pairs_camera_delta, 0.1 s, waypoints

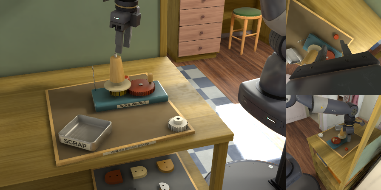R -63 -155 989, -10 84 53, 40 -45 80, 46. Base. Camera 499, -2 -87 -50

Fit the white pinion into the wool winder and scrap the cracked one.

position x=-11 y=-13 z=-77 rotation rx=+5.0 ry=-11.2 rz=+8.8 grip=+18 | base forward=+0 left=+0 turn_left=+0.0
